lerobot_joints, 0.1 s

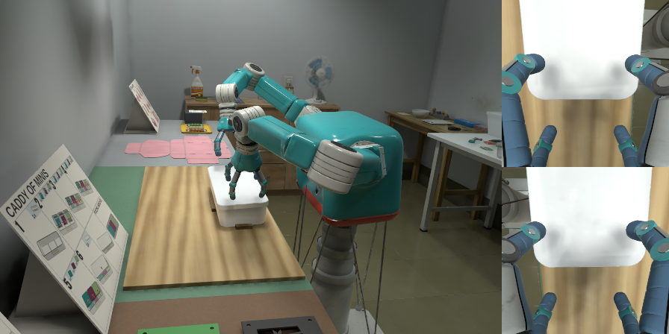R joints 120 65 -94 115 125 -66 111, 399 -127 930, -5 27 -96, 71 -67 -23, 100, tips 0 -57 123, 58 0 123, 0 56 123, -57 0 123. L joints 89 77 -60 120 -63 81 -68, 391 204 923, -4 -32 -95, -67 -69 26, 100, tips 0 57 123, 58 0 123, 0 -56 123, -56 0 123. Torso joints 284. Base. Camera 569 1295 1323, -17 -94 -30, -99 16 5
{"right_j1.pos": 120.0, "right_j2.pos": 65.2, "right_j3.pos": -94.0, "right_j4.pos": 115.1, "right_j5.pos": 125.5, "right_j6.pos": -66.0, "right_j7.pos": 110.8, "right_grip.pos": 79, "right_thumb_x.pos": 0.0, "right_thumb_y.pos": -56.9, "right_thumb_z.pos": 123.3, "right_index_x.pos": 58.1, "right_index_y.pos": 0.0, "right_index_z.pos": 122.8, "right_middle_x.pos": 0.0, "right_middle_y.pos": 56.1, "right_middle_z.pos": 123.1, "right_ring_x.pos": -56.7, "right_ring_y.pos": 0.0, "right_ring_z.pos": 123.0, "left_j1.pos": 88.6, "left_j2.pos": 76.9, "left_j3.pos": -59.5, "left_j4.pos": 120.2, "left_j5.pos": -63.2, "left_j6.pos": 81.1, "left_j7.pos": -67.8, "left_grip.pos": 79, "left_thumb_x.pos": 0.0, "left_thumb_y.pos": 57.0, "left_thumb_z.pos": 122.9, "left_index_x.pos": 57.8, "left_index_y.pos": 0.0, "left_index_z.pos": 123.1, "left_middle_x.pos": 0.0, "left_middle_y.pos": -56.4, "left_middle_z.pos": 123.1, "left_ring_x.pos": -56.1, "left_ring_y.pos": 0.0, "left_ring_z.pos": 123.1, "t1.pos": 284.0, "forward.pos": 0.0, "left.pos": 0.0, "turn_left.pos": 0.0}

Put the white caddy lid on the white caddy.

{"right_j1.pos": 122.5, "right_j2.pos": 70.9, "right_j3.pos": -91.6, "right_j4.pos": 117.4, "right_j5.pos": 128.0, "right_j6.pos": -69.9, "right_j7.pos": 109.9, "right_grip.pos": 79, "right_thumb_x.pos": 0.0, "right_thumb_y.pos": -57.4, "right_thumb_z.pos": 123.2, "right_index_x.pos": 56.9, "right_index_y.pos": 0.0, "right_index_z.pos": 122.9, "right_middle_x.pos": 0.0, "right_middle_y.pos": 56.5, "right_middle_z.pos": 123.1, "right_ring_x.pos": -57.1, "right_ring_y.pos": 0.0, "right_ring_z.pos": 122.9, "left_j1.pos": 91.3, "left_j2.pos": 81.2, "left_j3.pos": -56.2, "left_j4.pos": 121.3, "left_j5.pos": -58.8, "left_j6.pos": 85.2, "left_j7.pos": -68.0, "left_grip.pos": 80, "left_thumb_x.pos": 0.0, "left_thumb_y.pos": 57.2, "left_thumb_z.pos": 122.9, "left_index_x.pos": 57.4, "left_index_y.pos": 0.0, "left_index_z.pos": 123.2, "left_middle_x.pos": 0.0, "left_middle_y.pos": -56.8, "left_middle_z.pos": 123.1, "left_ring_x.pos": -56.5, "left_ring_y.pos": 0.0, "left_ring_z.pos": 123.0, "t1.pos": 284.0, "forward.pos": -0.2, "left.pos": 0.0, "turn_left.pos": 0.0}
